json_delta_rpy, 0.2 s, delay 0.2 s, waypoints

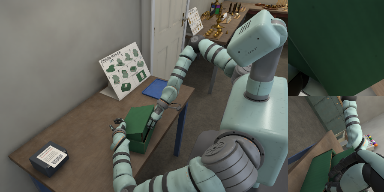R 413 -63 95, 24 18 -95, 8 98 20, 9, tips 12 28 104, 18 50 106, 4 50 105. L 604 9 87, 93 -22 -30, 20 97 -10, 20, tips 13 -23 104, 17 -56 105, 3 -56 105. Base. Camera 105 578 804, 39 -71 -58, -88 -48 0

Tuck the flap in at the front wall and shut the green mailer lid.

{"right": {"position": {"x": -22.1, "y": -9.4, "z": 20.6}, "rotation": {"roll": -0.1, "pitch": 0.1, "yaw": -0.6}, "grip": 0.12, "thumb": {"thumb_x": 0.1, "thumb_y": -0.4, "thumb_z": 0.1}, "index": {"index_x": 0.0, "index_y": -0.1, "index_z": 0.0}, "middle": {"middle_x": -0.1, "middle_y": 2.0, "middle_z": 0.7}}, "left": {"position": {"x": -1.7, "y": -0.2, "z": -4.6}, "rotation": {"roll": -0.1, "pitch": -1.2, "yaw": -0.1}, "thumb": {"thumb_x": 0.4, "thumb_y": 0.0, "thumb_z": 0.1}, "index": {"index_x": 0.0, "index_y": 1.2, "index_z": -0.2}, "middle": {"middle_x": 0.0, "middle_y": 0.1, "middle_z": 0.0}}, "base": {"forward": 0.6, "left": -0.4, "turn_left": 0.0}}
